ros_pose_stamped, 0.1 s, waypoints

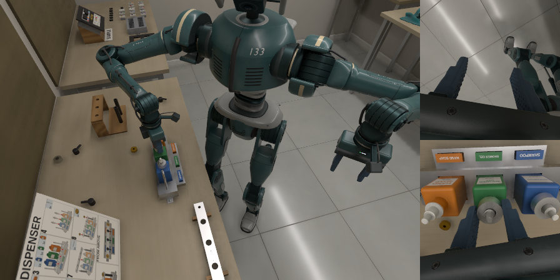R 347 -205 961, 0 0 -100, 56 83 0, 32. L 258 409 1109, 0 -1 -100, 0 -100 1, 60. Base. Camera 784 287 1687, -57 -34 -74, -50 87 -2
right_pose: {position: {x: 0.3471, y: -0.2049, z: 0.9607}, orientation: {x: -0.290, y: -0.957, z: 0.000, w: 0.002}}
right_gripper: {position: 0.0322}
left_pose: {position: {x: 0.2582, y: 0.4093, z: 1.1091}, orientation: {x: 1.000, y: 0.001, z: -0.001, w: 0.003}}
left_gripper: {position: 0.0597}
base: {forward: 0.0000, left: 0.0000, turn_left: 0.000}

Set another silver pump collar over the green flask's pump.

right_pose: {position: {x: 0.3475, y: -0.2039, z: 0.9602}, orientation: {x: -0.582, y: -0.813, z: 0.000, w: 0.001}}
right_gripper: {position: 0.0294}
left_pose: {position: {x: 0.2584, y: 0.4097, z: 1.1081}, orientation: {x: 1.000, y: -0.003, z: -0.002, w: 0.002}}
base: {forward: 0.0001, left: 0.0000, turn_left: 0.000}
